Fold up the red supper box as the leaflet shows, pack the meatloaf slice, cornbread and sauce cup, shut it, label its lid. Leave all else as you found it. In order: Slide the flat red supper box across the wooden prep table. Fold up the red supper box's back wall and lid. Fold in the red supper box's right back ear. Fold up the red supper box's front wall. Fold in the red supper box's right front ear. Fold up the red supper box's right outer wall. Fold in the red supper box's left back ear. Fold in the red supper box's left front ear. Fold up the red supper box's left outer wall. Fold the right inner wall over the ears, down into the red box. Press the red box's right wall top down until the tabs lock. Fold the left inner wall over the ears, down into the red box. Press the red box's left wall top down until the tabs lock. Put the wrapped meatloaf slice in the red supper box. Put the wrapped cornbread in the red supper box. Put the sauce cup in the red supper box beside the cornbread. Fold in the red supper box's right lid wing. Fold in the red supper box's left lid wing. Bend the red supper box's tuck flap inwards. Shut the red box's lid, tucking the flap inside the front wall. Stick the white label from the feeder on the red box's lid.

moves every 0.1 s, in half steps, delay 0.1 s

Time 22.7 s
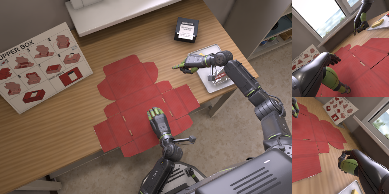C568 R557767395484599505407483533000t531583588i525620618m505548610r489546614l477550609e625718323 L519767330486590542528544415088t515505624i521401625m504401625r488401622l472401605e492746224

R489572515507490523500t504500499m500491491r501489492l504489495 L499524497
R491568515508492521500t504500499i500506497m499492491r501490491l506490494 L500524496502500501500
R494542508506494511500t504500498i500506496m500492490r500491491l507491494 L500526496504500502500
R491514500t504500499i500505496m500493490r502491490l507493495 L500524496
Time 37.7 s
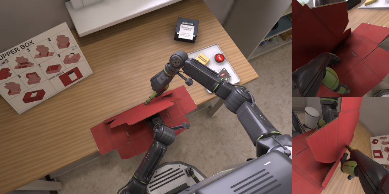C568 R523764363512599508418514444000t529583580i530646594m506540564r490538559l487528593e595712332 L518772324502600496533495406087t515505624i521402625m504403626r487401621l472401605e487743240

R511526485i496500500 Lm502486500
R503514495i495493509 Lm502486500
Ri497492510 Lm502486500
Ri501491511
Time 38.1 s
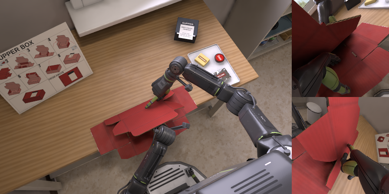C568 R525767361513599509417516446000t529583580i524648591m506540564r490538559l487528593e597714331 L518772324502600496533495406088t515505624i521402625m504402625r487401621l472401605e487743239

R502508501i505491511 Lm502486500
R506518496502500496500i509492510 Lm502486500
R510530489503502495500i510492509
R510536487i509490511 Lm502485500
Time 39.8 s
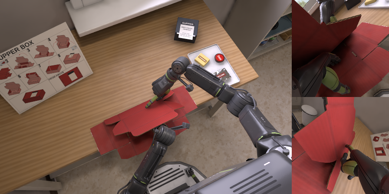C568 R524767362506600503413506450000t529583580i533642598m506540564r490538559l487528593e598715330 L518773324502600495533495406088t515505624i521402625m505401624r487401621l472401605e487743240

R490490526489512524500i494497505
R488500525489516524500i489500501
R486506525492516518500i490503497
R487510523495512511500i491504494
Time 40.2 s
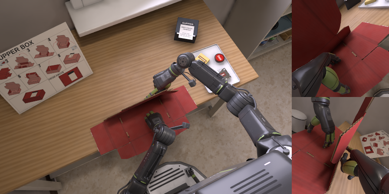C568 R521765367489599495409488460000t529583580i526640602m506540564r490538559l487528593e597716329 L518773324502600495533495406088t515505624i521402625m504401624r487401621l472401605e487743240

R488512521i500504495 Lm502485501
R489510519501502503500t501500500i504504495 Lm501486501
R493510521501504503500i506504495
R510510527501504498500
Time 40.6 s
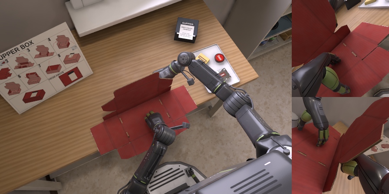C568 R519767371485599494408484464000t529583580i524642599m506540564r490538559l487528593e593714330 L518772324502600495533495406088t515505624i521402625m504402625r487401621l472401605e487743240

R530508534503502495500i502504495
R556508541505500489500i501504495
R574510545505500485500t499500500i501503496
R576504544507502479500i500500499
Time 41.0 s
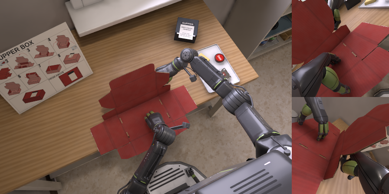C568 R528768379491600497407490465000t530583580i527646594m506540564r490538559l487528593e594710333 L518772324502600495533495406088t515505624i521402625m504402625r487401621l472401605e487743240

R574500541508504473500i500499501
R566492533510504469500i500498503
R562488529511506467500
R560488528512508466500i500498502e527476513
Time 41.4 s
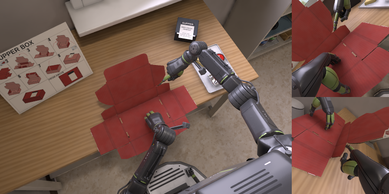C568 R544767387511599504406512468000t529583580i527645595m506540564r490538559l487528593e600707336 L518772324502600495533495406088t515505624i521402625m504402625r487401621l472401605e487743240

R554488525511506467500i500500499
R534494516505504480500i500500499 Lm502485500
R510500507501502494500i500500499
Ri500500501
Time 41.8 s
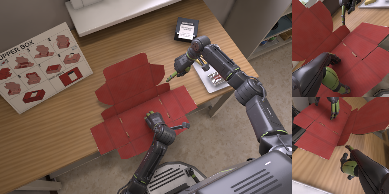C568 R555765392529595508409531473000t529583580i527644596m506540564r490538559l487528593e603703337 L518772324502600495533495406088t515505624i521402625m504402625r487401621l472401605e487743240

Ri500500501
R496504498501500498500
R482512487504506486500
R472520474505514476500
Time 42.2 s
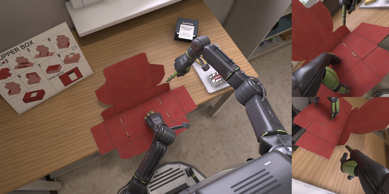C568 R554765391531595509409533474000t529583580i527644597m506540564r490538559l487528593e602704337 L518772324502600495533495406088t515505624i521402625m504402625r487401621l472401605e487743240

R478514466505516476500
R495502463505514480500
R518490457504510486500i500501499
R529480452502508492500i501503496
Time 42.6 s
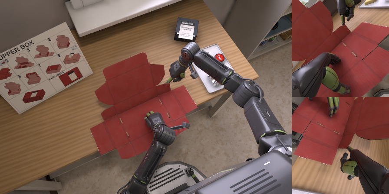C568 R552766383547588508413548485000t529583580i526644597m506540564r490538559l487528593e605706336 L518772324502600495533495406088t515505624i521402625m504402625r487401621l472401605e487743240

R526480444499510497500i502504494 Lm502484500
R513482438498512499500i503504495
R499486436498514499500i503504494
R486490436498518499500
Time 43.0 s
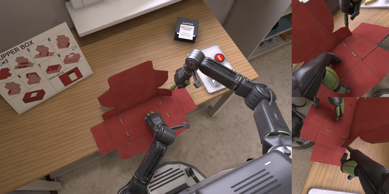C568 R557762370550587505414550493000t529583580i527647592m506540564r490538559l487528593e616709332 L518772324502600495533495406088t515505624i521402625m504402625r487401621l472401605e487743240

R474494437498522499500
R466498440500526500500i501500500
R458502447499526502500i501498502
R455504459497526501500i500496505
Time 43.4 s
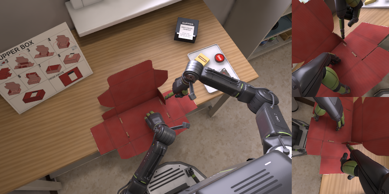C568 R551760355550587496414550509000t529583580i528649590m506540564r490538559l487528593e616712330 L518772324502600495533495406088t515505624i521402625m504402625r487401621l472401605e487743240

R455506473499522502500i499495506
R458510487501518503500i498492509
R460512492500514504500i498491509
R463510494500512504500e476504500
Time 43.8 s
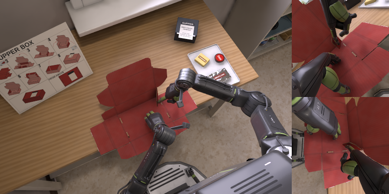C568 R541761349547588488415548522000t529583580i526640600m506540564r490538559l487528593e609715329 L518772324502600495533495406088t515505624i521402625m504402625r487401621l472401605e487743240

R477508498501508503500i499501500e486500502
R491504500i501506495
R499502502i502510490
Ri503509489
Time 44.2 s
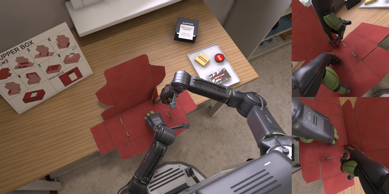C568 R537762348545588486416547526000t529583580i525639602m506540564r490538559l487528593e608716329 L518772324502600495533495406088t515505624i521402625m504402625r487401621l472401605e487743240

Ri503506492
R503502504i503504495
R528500506499492502500i502504494
R554500512500482504500i500504494
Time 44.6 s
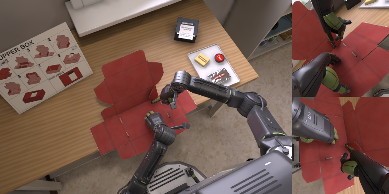C568 R538762349544589487415546526000t529583580i529646594m506540564r490538559l487528593e610715329 L518772324502600495533495406088t515505624i521402625m504402625r487401621l472401605e487743240

R556502517502482505500i498503496
R544504520500488504500i496498502
R533504524500492504500i498495506
R530506525500494504500i499495507
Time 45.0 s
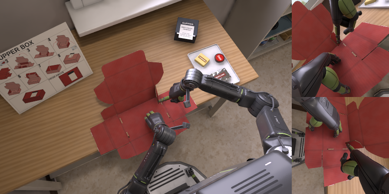C568 R549762352542590493411543516000t529583580i526648591m506540564r490538559l487528593e621713328 L518772324502600495533495406088t515505624i521402625m504402625r487401621l472401605e487743240

R530506525499494502500
R527506523499494502500 Lm502484499
R515504516
hold
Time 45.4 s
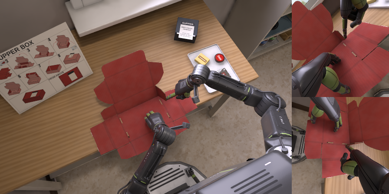C568 R556763357540591495409541512000t529583580i526644596m506540564r490538559l487528593e625712327 L518772324502600495533495406088t515505624i521402625m504401625r487401621l472401605e487743240

hold
Lm502484500
R498502504
hold
hold
Lm502485500
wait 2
R522506490501498507500 L498510499
